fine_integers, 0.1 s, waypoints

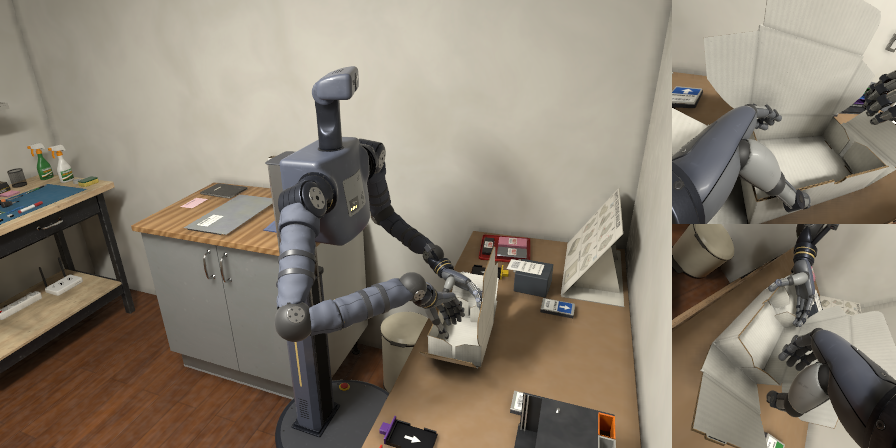R 446 -141 938, 44 3 -90, -7 100 0, 47, tips 16 16 124, 22 78 126, 4 77 125, -13 77 122, -28 78 110. L 431 60 879, 16 -80 -58, -98 -5 -19, 96, tips 16 15 120, 21 -110 121, 4 -113 121, -11 -111 120, -23 -113 96. Base. Camera 730 -1289 1789, -43 81 -41, 89 44 -7
44594,-14132,93776,-903,26783,238,4668,1559,1599,12430,2196,7839,12553,430,7694,12522,-1256,7746,12153,-2819,7784,10986,43058,6042,87932,16729,-17489,10586,9600,1574,1528,12019,2071,-11025,12084,397,-11291,12065,-1071,-11079,11965,-2319,-11301,9560,0,0,0

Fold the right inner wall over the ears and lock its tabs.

44489,-16856,95276,-443,28284,158,4855,1564,1505,12426,2160,7893,12565,433,7861,12517,-1232,7929,12169,-2706,8170,10908,42977,5935,86759,16600,-17050,10230,9600,1474,628,12219,2073,-10708,12150,397,-11038,12144,-1282,-10917,12039,-2836,-10716,10036,2,0,5
